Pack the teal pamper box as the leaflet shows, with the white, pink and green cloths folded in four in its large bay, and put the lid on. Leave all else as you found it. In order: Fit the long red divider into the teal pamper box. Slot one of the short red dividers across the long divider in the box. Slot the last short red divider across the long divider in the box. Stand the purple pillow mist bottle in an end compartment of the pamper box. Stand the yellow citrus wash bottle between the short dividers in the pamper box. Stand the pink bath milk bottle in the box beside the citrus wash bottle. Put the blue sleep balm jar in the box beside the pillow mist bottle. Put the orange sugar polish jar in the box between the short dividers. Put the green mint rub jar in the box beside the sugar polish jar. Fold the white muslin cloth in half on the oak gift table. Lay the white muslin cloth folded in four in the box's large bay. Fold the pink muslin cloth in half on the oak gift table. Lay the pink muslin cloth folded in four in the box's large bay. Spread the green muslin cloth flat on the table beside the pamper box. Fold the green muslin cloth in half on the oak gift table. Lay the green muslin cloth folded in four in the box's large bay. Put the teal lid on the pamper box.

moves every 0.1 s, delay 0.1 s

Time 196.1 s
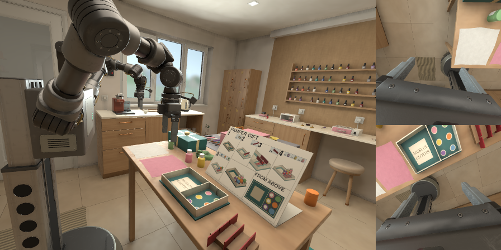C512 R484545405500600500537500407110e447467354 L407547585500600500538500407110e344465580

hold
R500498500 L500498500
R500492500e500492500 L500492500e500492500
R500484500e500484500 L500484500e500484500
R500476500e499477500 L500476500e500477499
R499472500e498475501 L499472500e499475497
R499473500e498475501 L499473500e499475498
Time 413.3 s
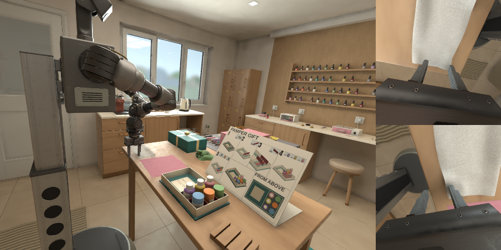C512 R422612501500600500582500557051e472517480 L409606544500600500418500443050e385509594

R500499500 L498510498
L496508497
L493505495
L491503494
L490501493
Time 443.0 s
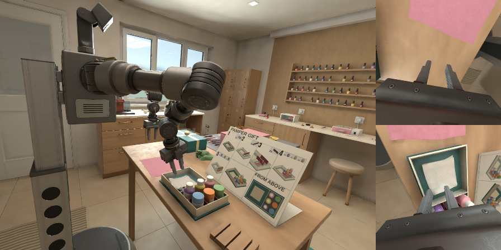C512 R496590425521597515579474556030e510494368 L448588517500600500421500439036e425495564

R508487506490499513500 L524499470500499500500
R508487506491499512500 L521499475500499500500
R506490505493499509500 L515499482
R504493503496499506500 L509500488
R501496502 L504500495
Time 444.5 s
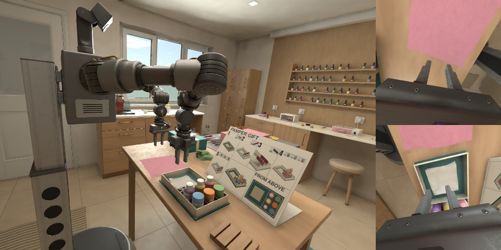C512 R496585436500600500582500557035e516488388 L459592502500600500420500440036e432499551

R483506532500503500500 L502515498500504500500
R482507533500504500500 L501516497500504500500e503508493
R482509532500504500500 L501516497500504500500
R485514528 L501515498500504499500
R487519525501501500500 L500516498500503499500
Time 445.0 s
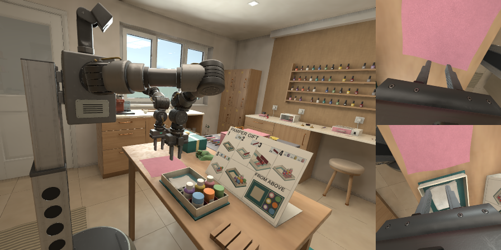C512 R488589452500600500585500552035e517490410 L460600501500600500416500446036e433504548

R490526521 L500516498500503500500
R492530517 L500516499
R494532513 L501515499
R495531510500500500500 L500514499
R497528506e497519510 L500512500
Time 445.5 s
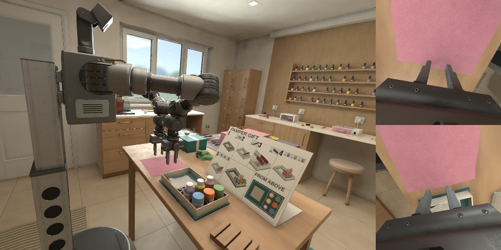C512 R484603461500600500586500552035e516503421 L460608501500600500414500448036e433509546

R499523503 L500510500
R500516500 L500507500
R499510499 L500504500
R500506500 L500503500
R500505500 L500504500
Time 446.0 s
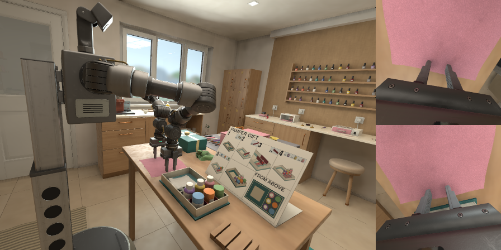C512 R483612462500600500586500552035e515508422 L460611501500600500414500448036e433512546

R500504500 L499504500
R500503500 L499503500
R500502500 L500502500
R500503500 L500502500
L500502500
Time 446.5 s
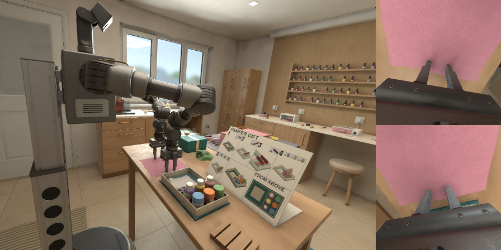C512 R483613462500600500586500552035e515509422 L460613501500600500414500448036e433513545

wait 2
R500503500500500500497 L500501500500500500496
hold
L500501500500500500496
R500503500500500500497 L500501500500500500497
hold
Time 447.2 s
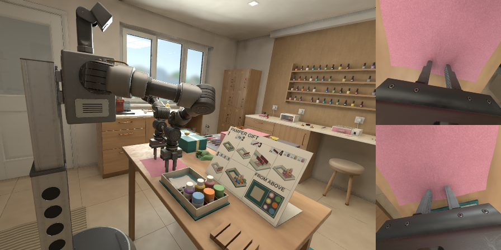C512 R483613462500600500586500552029e515509423 L460613501500600500414500448029e433513545

hold
R500503500500500500497 L500501500500500500497
hold
hold
hold
R500503500501500500496 L501501500500500500497
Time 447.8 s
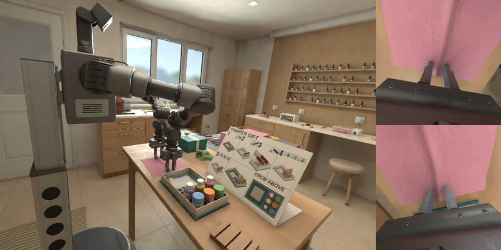C512 R483613462500600500586500552027e515509423 L460613501500600500414500448026e433513545

L501501500500500500497
L500501501500500500497
L500501501
hold
hold
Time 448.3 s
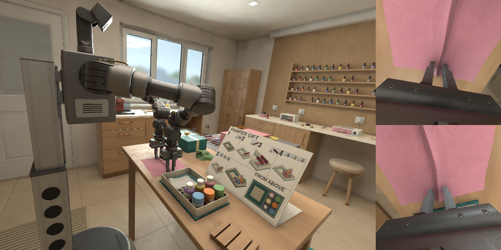C512 R483613462500600500586500552023e515509422 L460613501500600500414500448020e433513545

hold
hold
L500501500500500500503
hold
hold
L501501500500500500497
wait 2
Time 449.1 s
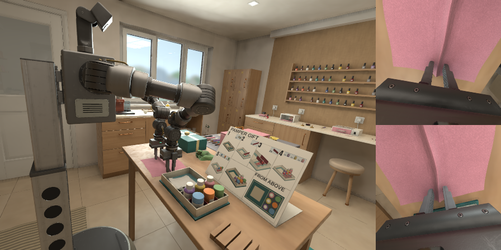C512 R483613462500600500586500552023e515509422 L460613501500600500414500448020e433513545

L500501501
hold
hold
hold
L500501500500500500503
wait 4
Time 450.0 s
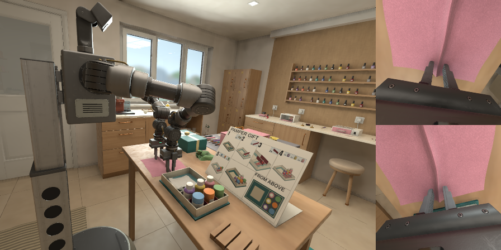C512 R483613462500600500586500552023e515509422 L460613501501600500414501448023e433513545

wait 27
R500503500500500500495 L501501500500500500495
hold
hold
hold
hold
L500501501
R501503500500500500495 L500501501499500500495
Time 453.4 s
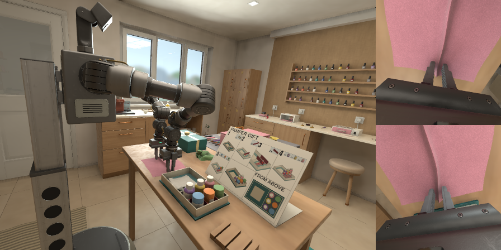C512 R483613462500600500586500552018e515509423 L460613501500600500414501448018e433513545

hold
hold
hold
R501503500500500500496 L500501500501500500497
L500501500501500500506
